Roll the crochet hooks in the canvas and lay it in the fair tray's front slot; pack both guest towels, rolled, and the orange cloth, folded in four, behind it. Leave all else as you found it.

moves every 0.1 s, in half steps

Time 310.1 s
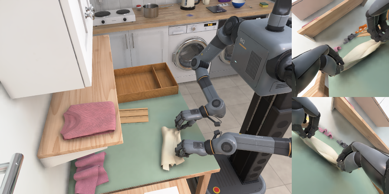C539 R536707435452588496413452494000t517545621i524556624m506556624r487551621e574665527 L531707396453588509587548489000t517456621i524443624m506447622r486457557e661664372

R498518502501500510500 L502516500501498512500
R500516502501500510500 L502514500501498510500
R500514500501500508500 L502512500501500506500
R500510500 L500510500498500504500
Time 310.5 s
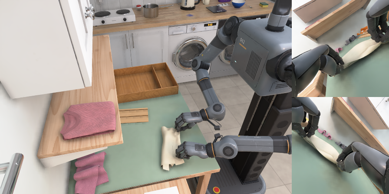C539 R535710435446584496416446494000t517545621i524556624m506556624r487551621e575665526 L531710396447584510583554490000t517456621i524443624m506447622r486457557e663666380

R500508500500500502500 L500506500500500504500
R500504500498500502500
R500500500
hold
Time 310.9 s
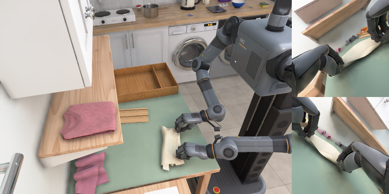C539 R535711435445583496417445494000t517545621i524556624m506556624r487551621e575666526 L531711396445583510582556490000t517456621i524443624m506447622r486457557e663666382

hold
Ri499487495 Lm500507497
R502498500t502511495i499491497m500496498r500502500 L500498500t502488495i499508497m500504498r500501502
Rt501499500i500498500m500501500r499506500 L502496500t501500500i500501500m500498501r500502506
R502498500t500491502i500502501m500503501r499507500 Lt500509502i500497501m500494503r500501506
R502498500t500486502i501506501m500507501r499509500 L504498500t500513502i501494501m500490503r500501506
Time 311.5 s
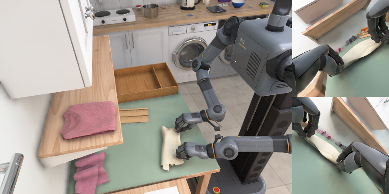C539 R535711435445583496417445494000t517542622i524557625m506557624r487556621e575666526 L531710396445583510582556490000t517458622i524443624m506445623r487459562e663666381

R504496500t500490502i500504500m500503501r500503500 Lt500510502i500497501m500494502r500501505
Rt500491501i501507500m500506500r499506500 L502498500t500508501i501495500m500494500
R502498500t500498500i500502500m500501500r500502500 L502496500t500502500i500498500m500499500r500500502
R502498500t500495500i501505500m500506500r499506500 Lt500505500i501494500m500495500
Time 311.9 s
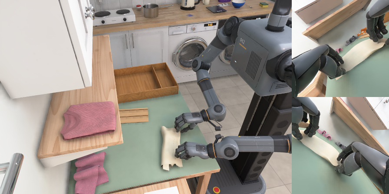C539 R536710435445583496417445494016t517530624i525563625m506563625r486563621e575666526 L532710396445583510582556490016t517470624i525437625m506437625r487460566e664665381

R502498500 L502498500i500496500m500496500
R502498500
Rm500501500
R502498500t500499500i500501500m500501500r500501500 L502498500t500501500i500499500m500499500
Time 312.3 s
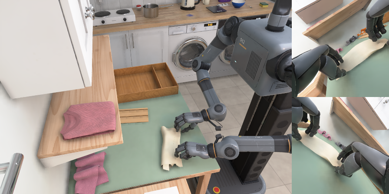C539 R536710435445583496417445494023t516527624i525567625m506567625r486567621e575666526 L532709396445583510582556490024t517473624i525433625m506433625r487460567e664665381

R504494500500500496500t500498500i500502500r500502500 L504494502500500498500t500502500i500498500m500499500
R504490502501500494500m500502500 L506490501499500494500m500498500
R506488501501500492500i500502500 L506488499499500492500t500502500
R508486499499500490500t500497500i500502500m500503500r500502500 L506486499499500490500t500503500i500498500m500498500
